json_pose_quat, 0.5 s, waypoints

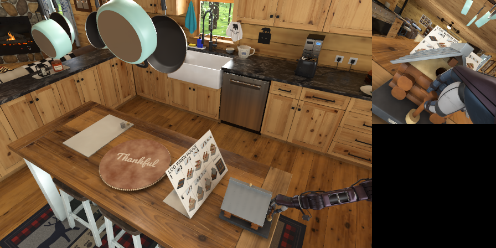R 365 -666 1016, 21 -32 -93, 22 -91 36, 10, tips 12 28 105, 20 51 105, 5 51 105, -8 35 49, -18 34 45. Base. Camera 1171 -492 2043, -60 -56 -58, -68 73 -1
{"arm": {"position": [0.365, -0.666, 1.016], "rotation": [0.173, 0.973, 0.129, 0.084], "gripper": 0.010, "thumb": [0.012, 0.028, 0.105], "index": [0.020, 0.051, 0.105], "middle": [0.005, 0.051, 0.105], "ring": [-0.008, 0.035, 0.049], "little": [-0.018, 0.034, 0.045]}, "base": [0.000, 0.000, 0.000]}

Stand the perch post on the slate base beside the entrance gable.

{"arm": {"position": [0.365, -0.666, 1.008], "rotation": [0.174, 0.973, 0.129, 0.085], "gripper": 0.000, "thumb": [0.013, 0.036, 0.103], "index": [0.020, 0.048, 0.104], "middle": [0.005, 0.047, 0.104]}}
